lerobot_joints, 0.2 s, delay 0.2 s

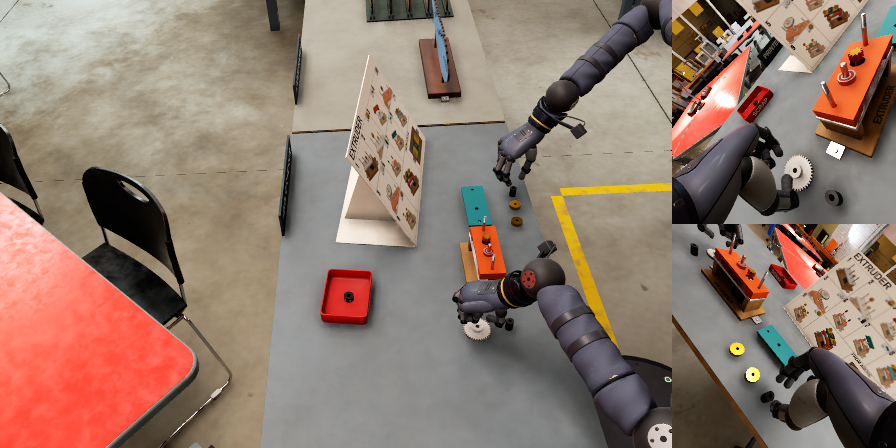R joints 77 77 -106 123 53 -34 29, 434 -263 898, 0 0 -100, 83 56 0, 25, tips 15 27 124, 23 67 126, 6 67 126, -10 40 66, -21 39 60. L joints 31 49 -52 121 29 -69 44, 476 173 882, 0 0 -100, -96 27 0, 16, tips 17 -25 106, 17 -69 108, 6 -44 75, -10 -40 66, -21 -39 59. Torso joints 741. Base. Camera 488 973 1923, 23 -68 -70, -96 -25 -7
{"right_j1.pos": 77.4, "right_j2.pos": 76.9, "right_j3.pos": -106.4, "right_j4.pos": 123.2, "right_j5.pos": 52.9, "right_j6.pos": -33.6, "right_j7.pos": 28.7, "right_grip.pos": 26, "right_thumb_x.pos": 15.2, "right_thumb_y.pos": 26.6, "right_thumb_z.pos": 124.2, "right_index_x.pos": 23.5, "right_index_y.pos": 66.6, "right_index_z.pos": 125.7, "right_middle_x.pos": 5.8, "right_middle_y.pos": 66.6, "right_middle_z.pos": 125.6, "right_ring_x.pos": -9.8, "right_ring_y.pos": 40.0, "right_ring_z.pos": 66.2, "right_little_x.pos": -21.3, "right_little_y.pos": 39.3, "right_little_z.pos": 59.9, "left_j1.pos": 30.6, "left_j2.pos": 49.2, "left_j3.pos": -51.9, "left_j4.pos": 120.9, "left_j5.pos": 29.0, "left_j6.pos": -69.2, "left_j7.pos": 44.0, "left_grip.pos": 17, "left_thumb_x.pos": 17.1, "left_thumb_y.pos": -25.3, "left_thumb_z.pos": 106.3, "left_index_x.pos": 16.9, "left_index_y.pos": -68.9, "left_index_z.pos": 108.1, "left_middle_x.pos": 6.3, "left_middle_y.pos": -43.6, "left_middle_z.pos": 74.7, "left_ring_x.pos": -9.8, "left_ring_y.pos": -40.4, "left_ring_z.pos": 66.4, "left_little_x.pos": -21.0, "left_little_y.pos": -39.4, "left_little_z.pos": 59.3, "t1.pos": 741.3, "forward.pos": 0.0, "left.pos": 0.0, "turn_left.pos": 0.0}

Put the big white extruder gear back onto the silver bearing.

{"right_j1.pos": 77.0, "right_j2.pos": 76.7, "right_j3.pos": -106.5, "right_j4.pos": 123.1, "right_j5.pos": 52.2, "right_j6.pos": -33.3, "right_j7.pos": 29.2, "right_grip.pos": 26, "right_thumb_x.pos": 15.3, "right_thumb_y.pos": 26.3, "right_thumb_z.pos": 124.3, "right_index_x.pos": 23.5, "right_index_y.pos": 66.8, "right_index_z.pos": 125.8, "right_middle_x.pos": 5.8, "right_middle_y.pos": 66.8, "right_middle_z.pos": 125.7, "right_ring_x.pos": -9.8, "right_ring_y.pos": 39.9, "right_ring_z.pos": 66.2, "right_little_x.pos": -21.0, "right_little_y.pos": 39.3, "right_little_z.pos": 60.0, "left_j1.pos": 30.0, "left_j2.pos": 49.1, "left_j3.pos": -52.0, "left_j4.pos": 120.4, "left_j5.pos": 28.3, "left_j6.pos": -68.4, "left_j7.pos": 44.0, "left_grip.pos": 17, "left_thumb_x.pos": 16.9, "left_thumb_y.pos": -24.6, "left_thumb_z.pos": 106.9, "left_index_x.pos": 16.9, "left_index_y.pos": -68.7, "left_index_z.pos": 108.2, "left_middle_x.pos": 6.3, "left_middle_y.pos": -43.7, "left_middle_z.pos": 74.7, "left_ring_x.pos": -9.9, "left_ring_y.pos": -40.4, "left_ring_z.pos": 66.5, "left_little_x.pos": -21.5, "left_little_y.pos": -39.4, "left_little_z.pos": 58.9, "t1.pos": 741.2, "forward.pos": -0.1, "left.pos": 0.0, "turn_left.pos": 0.0}
